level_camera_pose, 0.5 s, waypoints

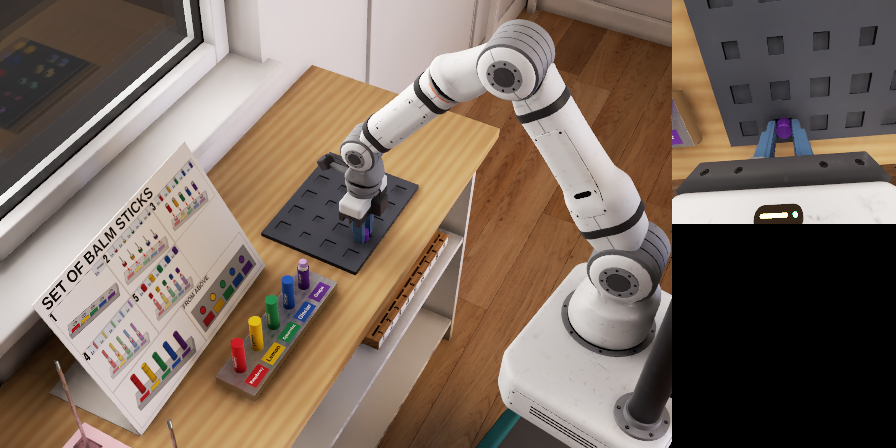R 53 1323 1257, 1 100 0, 49 -1 87, 21. Camera 2148, 0 72 70, 100 0 0
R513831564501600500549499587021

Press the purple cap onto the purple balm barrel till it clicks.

R506815556501600500549499587000
